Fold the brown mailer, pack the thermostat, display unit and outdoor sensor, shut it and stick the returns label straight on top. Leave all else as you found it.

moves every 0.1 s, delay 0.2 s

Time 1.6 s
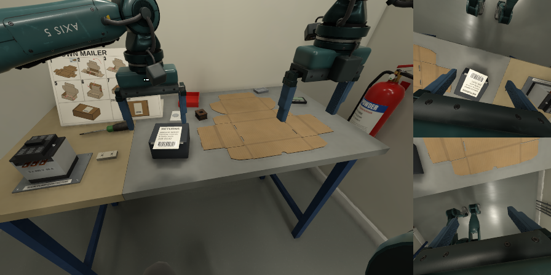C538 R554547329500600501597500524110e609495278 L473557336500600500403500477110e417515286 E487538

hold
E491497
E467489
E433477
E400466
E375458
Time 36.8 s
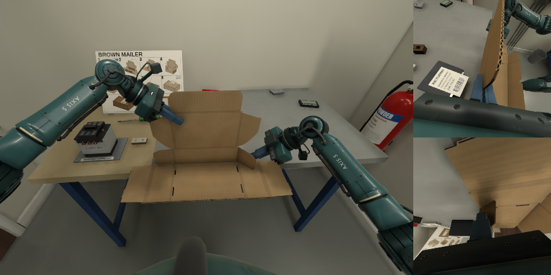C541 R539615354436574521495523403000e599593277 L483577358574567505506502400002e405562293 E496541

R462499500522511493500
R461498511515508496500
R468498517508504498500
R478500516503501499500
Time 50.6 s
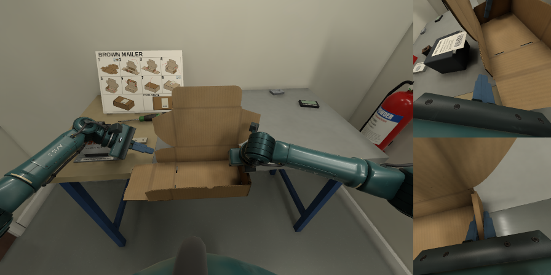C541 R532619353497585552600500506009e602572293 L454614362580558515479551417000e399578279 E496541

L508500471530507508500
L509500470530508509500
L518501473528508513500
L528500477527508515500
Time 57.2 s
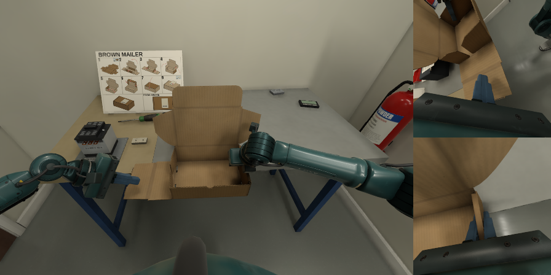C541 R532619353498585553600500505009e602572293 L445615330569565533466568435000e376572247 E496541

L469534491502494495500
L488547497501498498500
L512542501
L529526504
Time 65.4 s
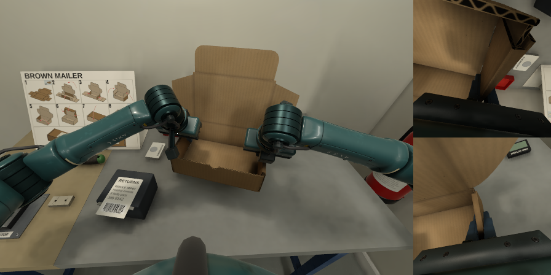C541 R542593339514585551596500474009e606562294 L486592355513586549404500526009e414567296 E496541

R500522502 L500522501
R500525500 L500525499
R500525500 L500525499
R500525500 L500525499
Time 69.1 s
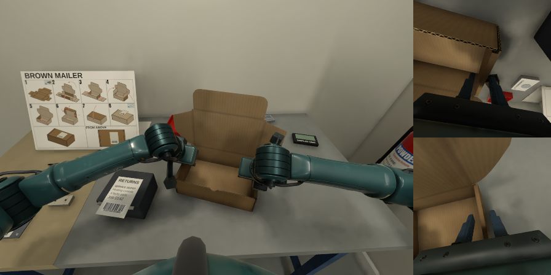C541 R540608330513586550596501473040e606569292 L483608346513586549403500526037e409575289 E496541

R522491497485531517500 L451492522491497502500
R523494499485532518500 L450496525491497502500
R523494500485532517500 L450497526491496502500
R524494501486533516505 L453498527491496502500
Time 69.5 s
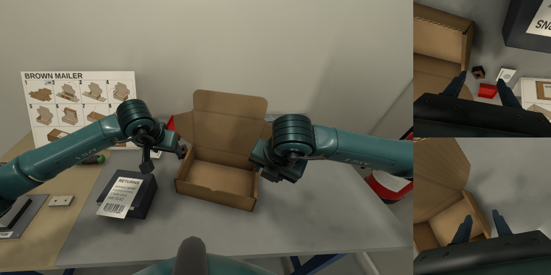C541 R545598325511594532581510442045e612558291 L468599348510590542403500523073e401568287 E496541

R527494505488534513500 L468504533491496502500
R530493510490535510500 L486513540492497502500
R533492515492537507500 L499529534495498502500
R535492519493538504500 L503543523
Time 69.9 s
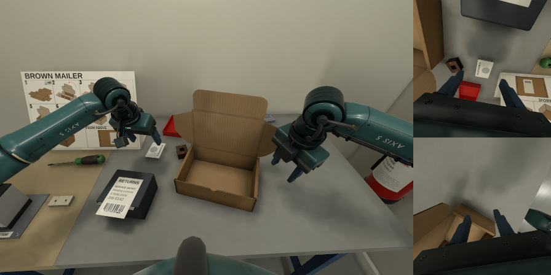C541 R554596325499599512547511413051e620556282 L451598358507595532402501518080e399563288 E496541

R536492521494538502500 L503543513
R535493524496538501540 L502532507e511515501
R534495529498538499540 L502517504
R532497534500539498540 L502507501500500500500
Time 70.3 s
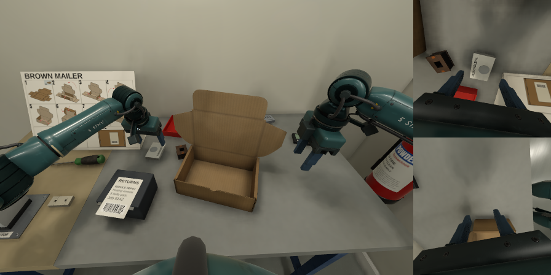C541 R570592333493600502487501401050e623553278 L450613371504597525401500515080e408565293 E496541

R530499537502539498540
R529501539504538498540
R528502540505538498500
R527505540505538498500
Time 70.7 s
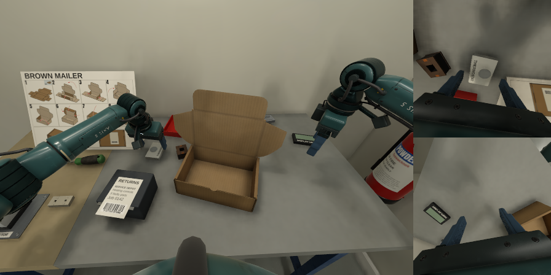C541 R584590346495600504435500424079e622553280 L450617372504597525401500515080e410568293 E496541

R524510539506538500500
R522516538509538502500
R520522537510537503500
R518528536510534503500
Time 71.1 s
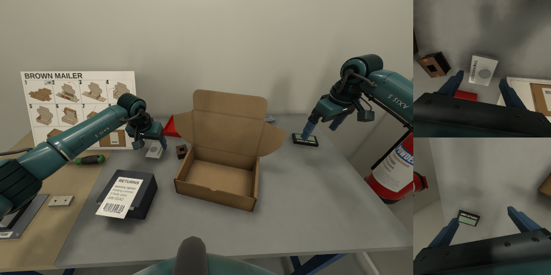C541 R595592363501599512405505470110e617554286 L450617372504597525401500515080e410568293 E496541

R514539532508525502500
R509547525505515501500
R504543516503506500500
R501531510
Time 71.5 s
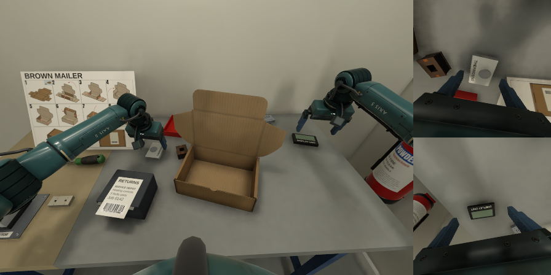C541 R602601376504597522401501515110e612558291 L450617372504597525401500515080e410568293 E496541

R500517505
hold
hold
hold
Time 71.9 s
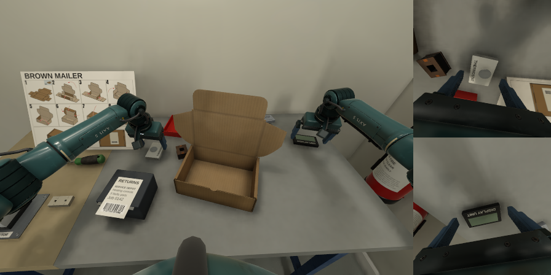C541 R604617382506597525403500524110e607563293 L450617372504597525401500515080e410568293 E496541

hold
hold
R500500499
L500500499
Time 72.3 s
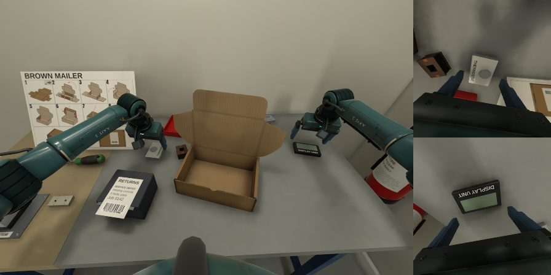C541 R604617382506597525403500523110e607563293 L450617372504597525401500515080e410568293 E496541

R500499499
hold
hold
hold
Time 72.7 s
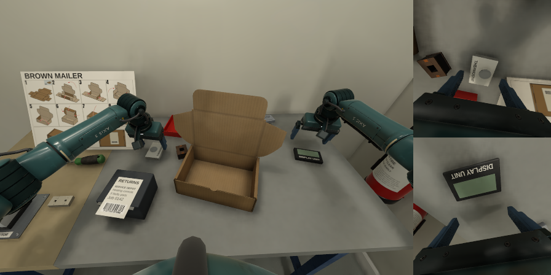C541 R604617382506597525403500523110e607563293 L450617372504597525401500515080e410568293 E496541

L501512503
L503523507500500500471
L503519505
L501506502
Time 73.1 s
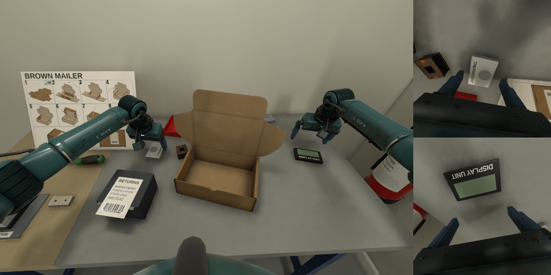C541 R604617382506597525403500523110e607563293 L450620373504597525401500515079e410568293 E496541

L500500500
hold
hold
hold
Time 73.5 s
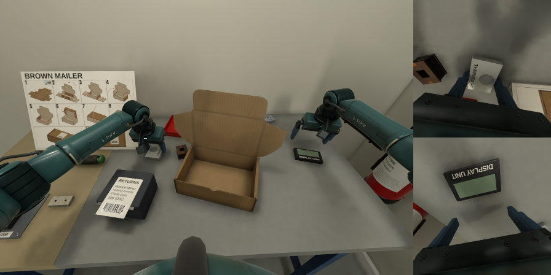C541 R604617382506597525403500523110e607563293 L451623373504597525401500515055e413570293 E496541

hold
R499499497499492500476 L500488500
R497498493498483499500 L500474499
R497496488497474498500 L500459498
R496495486496468498500 L499452495
R496495485496465498500 L496452486
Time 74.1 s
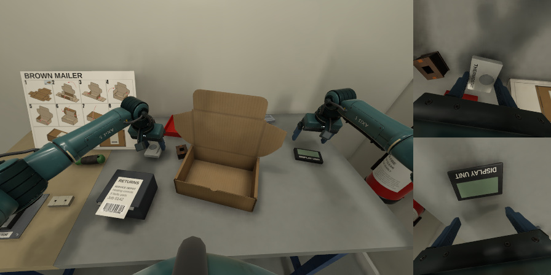C541 R604617381504597524401501512096e608563292 L451618373504597526401500515055e412568294 E496541

R495496485496465498500 L494461474500501500500
R495498484496465497500 L498476462500502500500e475500484
R495499485496465498500 L507489456499503500500
R496502485496465498500 L525498461499503500500
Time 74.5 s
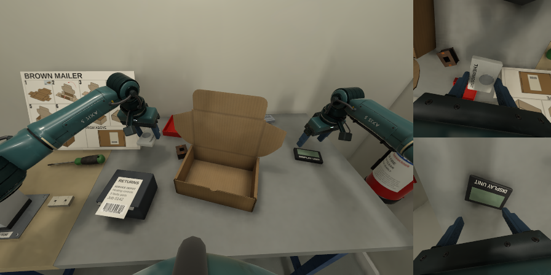C541 R602615374496598519407503464086e612561289 L450600367504596526401500516055e405561292 E496541

R496503486496465498500 L541500471499503500500
R496505485496464497500 L550501477499503500500
R496505486496465498500 L551501479500503500500
R496504488497472498500 L550500479
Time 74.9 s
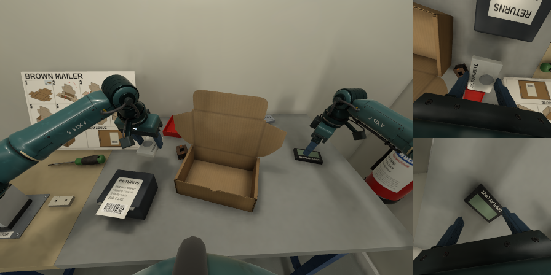C541 R600615369493599511432503427086e613560288 L456597353505596526402500519055e402563290 E496541

R497503492498481499500 L550500479500502499500e530507513
R499502496499490499500 L550501480500503499500e533507513
R500500499499497500500 L548506483500503500500e534507511
L536521493500502500500
